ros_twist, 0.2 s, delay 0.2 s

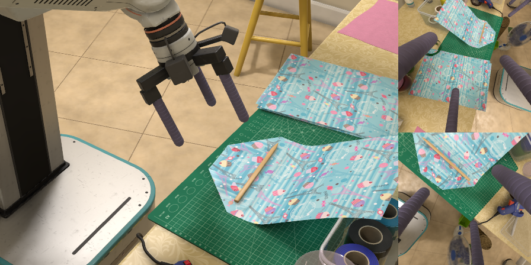R 575 -137 156, 46 9 -88, 89 2 46, 116. L 651 306 271, 24 -78 -57, -86 -44 24, 116. Camera 955 -825 771, -39 67 -64, 85 53 4

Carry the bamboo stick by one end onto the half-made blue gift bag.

finished: true
